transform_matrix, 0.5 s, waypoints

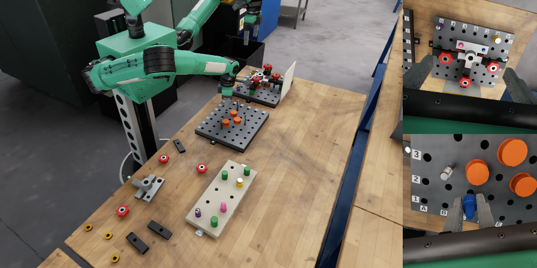R 470 150 73, 0 0 -100, 56 -83 0, 21. L 387 454 285, 0 -1 -100, -18 98 0, 110. Base. Camera 1071 -683 824, -50 54 -67, 75 66 -4
right matrix: 0.831 0.556 -0.002 0.470 0.556 -0.831 -0.001 0.150 -0.002 0.000 -1.000 0.073; gripper: 0.021
left matrix: -0.984 -0.179 -0.003 0.387 -0.179 0.984 -0.005 0.454 0.004 -0.005 -1.000 0.285; gripper: 0.110
base: 0.000 0.000 0.000

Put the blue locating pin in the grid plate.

right matrix: 0.827 0.563 -0.002 0.470 0.563 -0.827 -0.001 0.150 -0.002 0.000 -1.000 0.064; gripper: 0.000
left matrix: -0.984 -0.179 -0.003 0.386 -0.179 0.984 -0.005 0.453 0.004 -0.005 -1.000 0.286
base: 0.000 0.000 0.001
